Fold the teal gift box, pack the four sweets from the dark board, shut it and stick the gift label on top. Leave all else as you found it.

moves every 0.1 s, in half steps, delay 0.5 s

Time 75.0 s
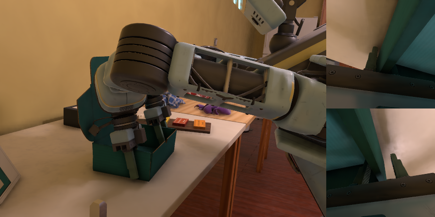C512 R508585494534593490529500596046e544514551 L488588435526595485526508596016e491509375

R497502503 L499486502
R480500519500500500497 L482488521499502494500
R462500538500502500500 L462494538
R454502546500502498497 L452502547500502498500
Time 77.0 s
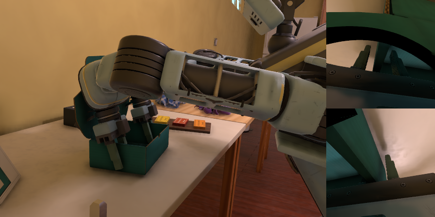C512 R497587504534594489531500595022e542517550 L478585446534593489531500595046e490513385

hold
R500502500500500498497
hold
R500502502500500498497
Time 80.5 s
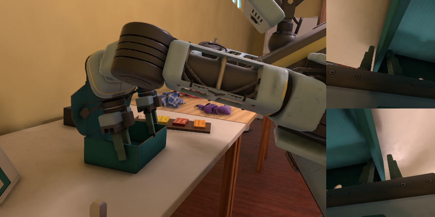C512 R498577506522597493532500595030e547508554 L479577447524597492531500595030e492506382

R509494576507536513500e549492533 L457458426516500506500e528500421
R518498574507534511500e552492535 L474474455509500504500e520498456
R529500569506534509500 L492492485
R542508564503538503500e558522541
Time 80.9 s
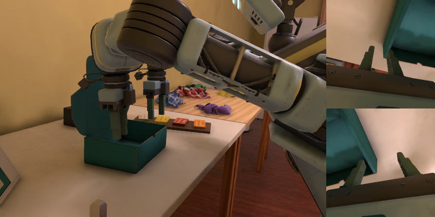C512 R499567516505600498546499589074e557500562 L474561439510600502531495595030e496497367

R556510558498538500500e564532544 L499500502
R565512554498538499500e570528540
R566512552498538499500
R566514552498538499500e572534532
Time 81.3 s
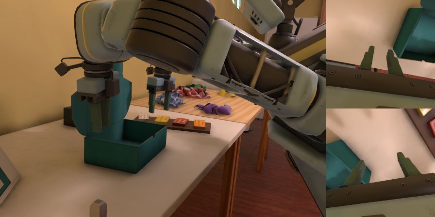C512 R501565532496600504568500574074e568499570 L466553424505599513530486594030e502497351

R566514552496538499500e577536528
R566514552495538497500e576532523
R566512552495538497500
R566514552498538499500
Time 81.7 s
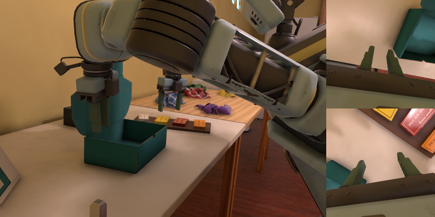C512 R511567544495600505584501555074e582504579 L466553424505599513530486594030e502497351

R566514552498538499500
R566514552495538497500
R561512547495536497500
R540508529498522499500
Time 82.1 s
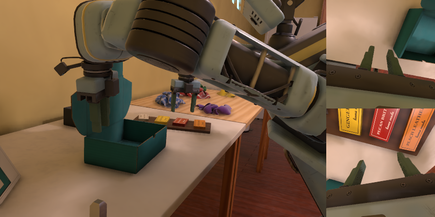C512 R527570556498600503597501525074e599511585 L466553424505599513530486594030e501497351

R513502511
R500500502502500500500
hold
hold
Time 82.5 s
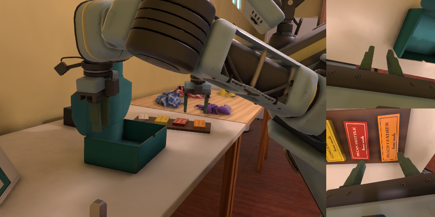C512 R541573567499600501600501497074e616518587 L466553424505599513530486594030e501497351

R499534504500500500497
R499568506500500500496
R501572504 L500500500
R500552502500500500497
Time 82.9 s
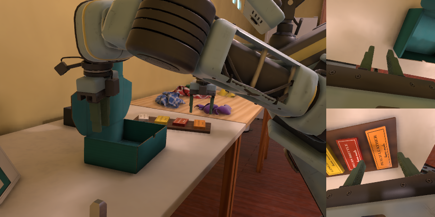C512 R546574571500600500599500487074e622521587 L466553424505599513530486594030e502497351

R500526502
R500508500
hold
R500500500500500500497
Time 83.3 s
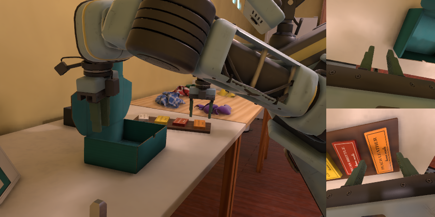C512 R546581572500600500599500487070e622522587 L466553424505599513530486594030e502497351

hold
R500500500500500500497
hold
R500500500500500500497
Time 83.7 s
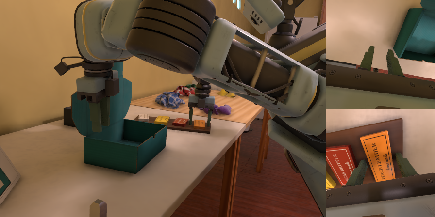C512 R546588572500600500599500487067e621523587 L466553424505599513530486594030e502497351

hold
R500502500500500500497
hold
R500500500500500500497
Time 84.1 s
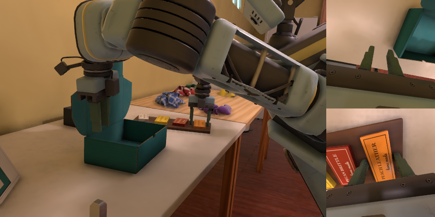C512 R546588572500600500599500487061e621523587 L466553424505599513530486594030e502497351

hold
R500500500500500500497
hold
R500502500500500500497
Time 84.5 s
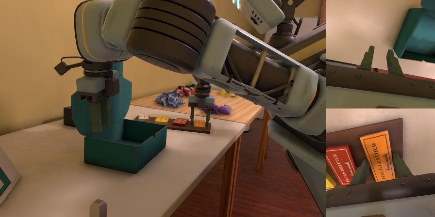C512 R546588572500600500599500487055e621523587 L466553424505599513530486594030e502497351

hold
R500498500
R500488500
R500472500
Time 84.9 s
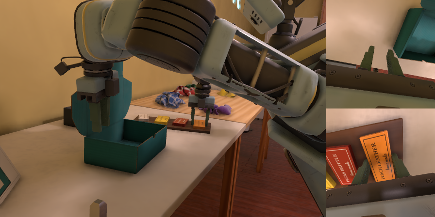C512 R546588572500600500599500487050e621523587 L466553424505599513530486594030e502497351

R500456500
R500450500
R500466500
hold
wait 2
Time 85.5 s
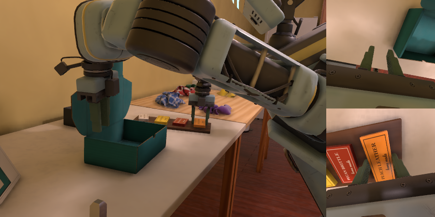C512 R546585572500600500599500487049e622523587 L466553424505599513530486594030e502497351

R476482479500492500500
R452464456500482500500
R434464440500474500500
R424476434500470500500
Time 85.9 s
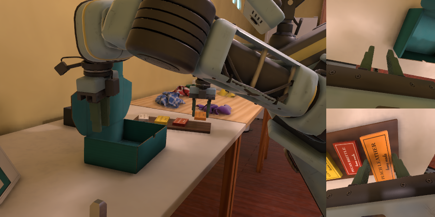C512 R546578572500600500599500487049e622522587 L466553424505599513530486594030e502497351

R421482431500468500500e400464488
R421482431500468500500e403462481
R423482430500468500500e405464474
R423482430498468500500
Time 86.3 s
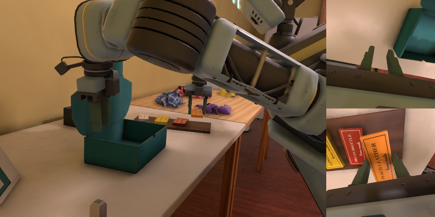C512 R539573566500600500600500495049e616520587 L466553424505599513530486594030e502497351

R423482430499468502500
R426484428500468502500
R433488422500466500500
R440490416500466500500e422486449
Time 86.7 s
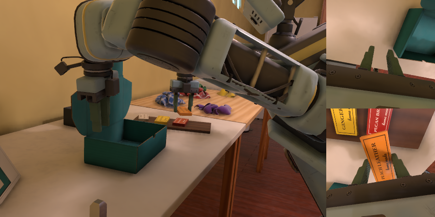C512 R523569551500600500598499519049e595512585 L466553424505599513530486594030e502497351

R449496410500466500500e429486447
R456496406500466502500e433490444
R460498403498464500500e434496440
R460500403498464500500e437496435
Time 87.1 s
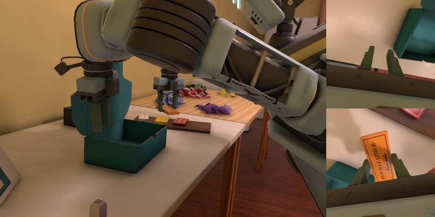C512 R507566536500600500591500542049e575507577 L466553424505599513530487594030e502497351

R458500403500466500500
R458498403500466502500
R458500403500464502500
R460500405500464500500
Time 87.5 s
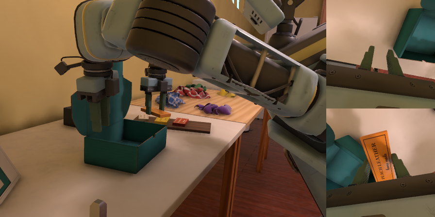C512 R496565516500600500577500564049e558505565 L466553424505599513530486594030e502497351

R461508407500468500500e456508414
R460518413498472500500e460512413
R464538429499480502500
R470560446500490502500
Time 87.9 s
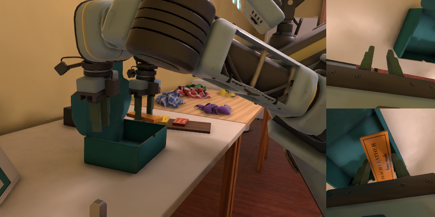C512 R487565495500600500557500582049e545505550 L466553424505599513530486594030e502497351

R482576467500496500500
R489580482
R495572495
R498558499500500502500e497526495
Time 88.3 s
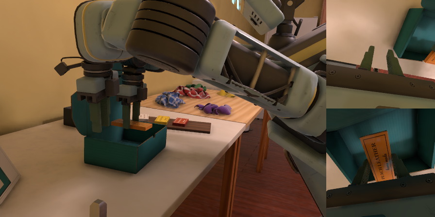C512 R478568476501600500537500593049e535508531 L466553424505599513530486594030e502497351

R500532500
R500510500
hold
hold
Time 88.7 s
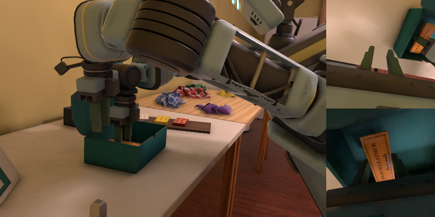C512 R475584469501600500534500594049e530517522 L466553424505599513530486594030e502497351

R500494500500500500516
R500484500
R500460500
R500436502
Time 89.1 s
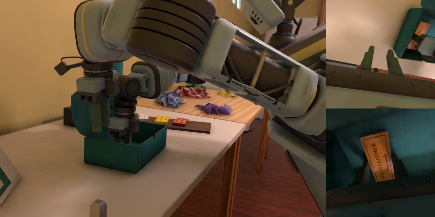C512 R474590469500600500534500594049e530521521 L466553424505599513530486594030e502497351

R503416505500502500500
R507412513500504500514e511448512 Le500500500
R516426533500512500500e516452533
R527452557500522498500e525464558
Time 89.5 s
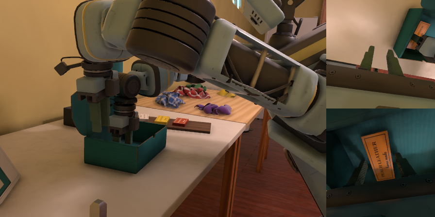C512 R474587469500600500534500594065e530520521 L466553424505599513530486594030e502497351

R536476580500530498500
R542492595500534500500
R546500602500538500500
R544500602500538500500e555488587
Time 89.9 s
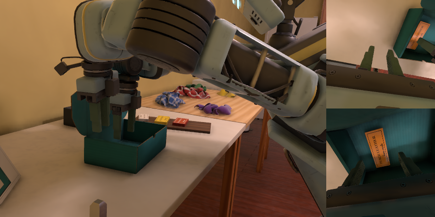C512 R475570471499600500536500593079e531512523 L466553424505599513530486594030e502497351

R544500602500538498500
R546498602500538498500
R546500602500538500500
R546500602502538500500e570496565
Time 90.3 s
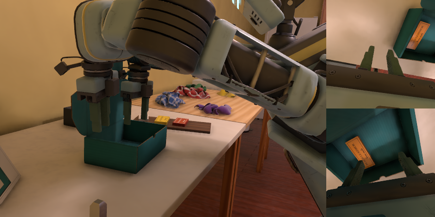C512 R483565489499600500556500583079e538506539 L466553424505599513530486594030e502497351

R543502601501536498500
R538502602500536498500
R528508606500538500500
R518512607500538500500e554514536
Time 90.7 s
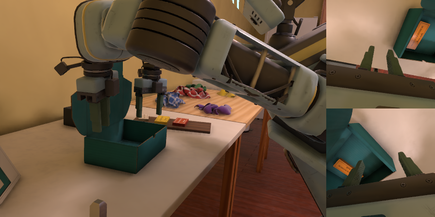C512 R493565511500600500578501563079e551505558 L466553424505599513530486594030e502497351

R510518607500536500500e544510526
R504520608500536500500
R502522609500536500500
R500522609502538500500
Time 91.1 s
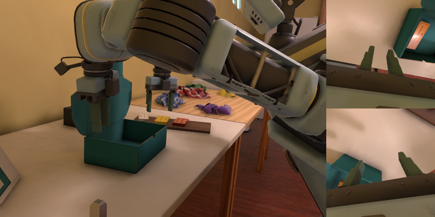C512 R501565530500600500591500542079e567506571 L466553424505599513530486594030e502497351

R500522609502538500500
R500520601500534500500e510512506
R501512564500520500500e502500501
R499502521e502496500
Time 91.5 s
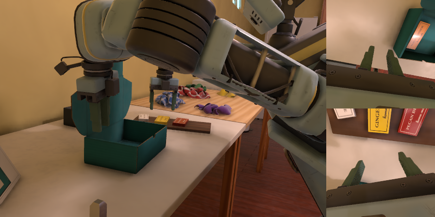C512 R504569557500600499599500512079e577509578 L466553424505599513530486594030e502497351

R498498500
R500500498
hold
hold
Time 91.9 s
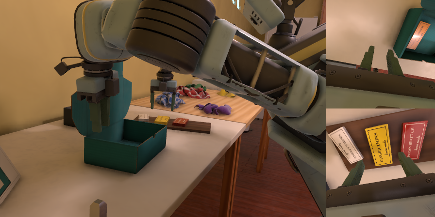C512 R504574579500600500599500486079e581513580 L466553424505599513530486594030e502497351

hold
R500498498
hold
R500500498
hold
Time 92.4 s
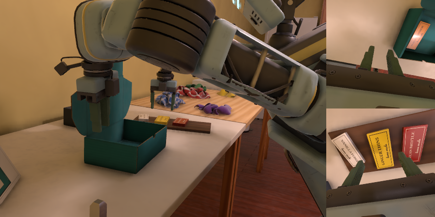C512 R504574580500600500599500485079e581513580 L466553424505599513530486594030e502497351

hold
R503534503500502500497
R505566505
R505570503
R502550501500500500497
R500526500
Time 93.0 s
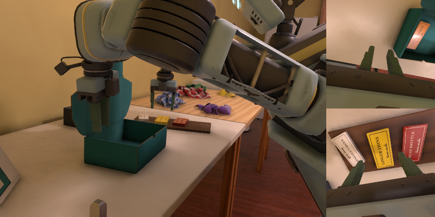C512 R504574579500600500599500486079e581513580 L466553424505599513530486594030e502497351

R500508500
hold
R500500500500500500497
R500500500500500500496
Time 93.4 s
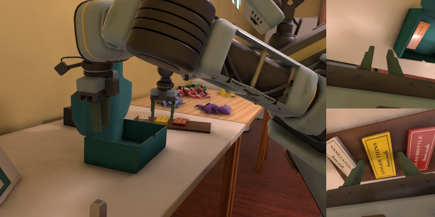C512 R505586580500600500599500485073e581517581 L466553424505599513530486594030e502497351

R500500500500500500497
hold
R500500500500500500497
hold
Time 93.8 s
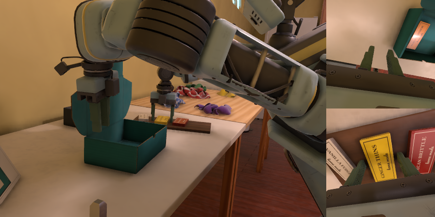C512 R505588580500600500599500485070e581518581 L466553424505599513530486594030e502497351

R500500500500500500497
hold
R500500500500500500497
hold
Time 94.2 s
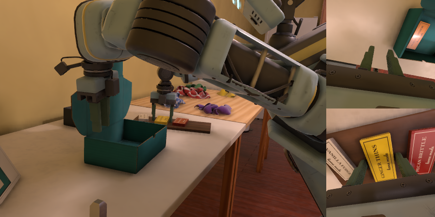C512 R505588580500600500599500485064e580518581 L466553424505599513530486594030e502497351

R500500500500500500497
hold
R500500500500500500497
hold
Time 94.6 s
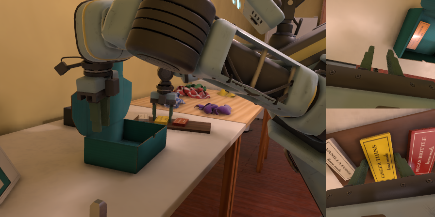C512 R505588580500600500599500485058e580518581 L466553424505599513530486594030e502497351

R500498500
R500486500
R500470500
R502456500
R502452500e506478499
R500466500
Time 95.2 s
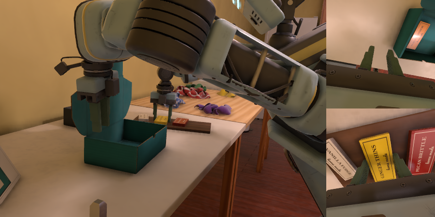C512 R505588580500600500599500485054e580518581 L466553424505599513530486594030e502497351

hold
hold
hold
hold
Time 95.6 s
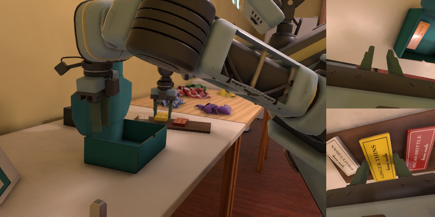C512 R505582580500600500599500485054e581517581 L466553424505599513530486594030e502497351

R500482473500488500500
R499464445500476500500
R498464424500468500500
R497474414500466500500e490482492
R496480410500464500500e481480488
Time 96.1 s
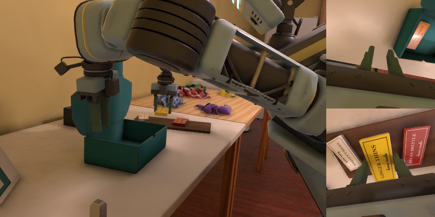C512 R505578580500600500599500485054e581514581 L466553424505599513530486594030e502497351

R496482410500462500500e478482487
R499482412500462500500
R498482410500464500500
R494482411500464500500
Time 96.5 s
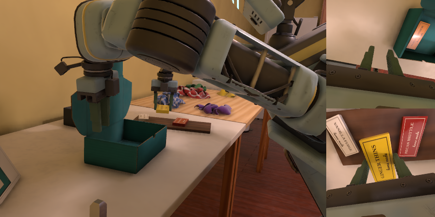C512 R504573570500600500600500499054e581512580 L466553424505599513530486594030e502497351

R489486414500462500500
R482490420500462498500e455488470
R477494423500464498500e452486464
R472496427498464500500e452490463
